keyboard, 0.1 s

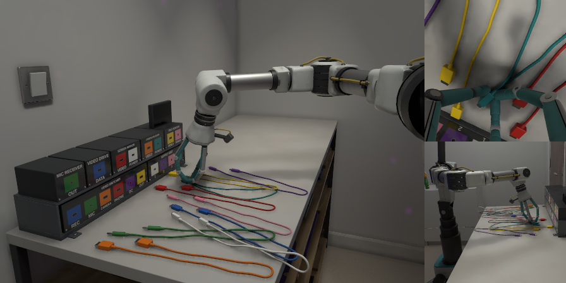R -76 379 990, -25 94 22, -51 7 -86, 6, tips 0 -15 200, 3 3 195, -7 4 197. Base. Camera 393, 0 25 97, 100 1 0

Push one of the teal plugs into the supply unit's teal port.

> r8 x6
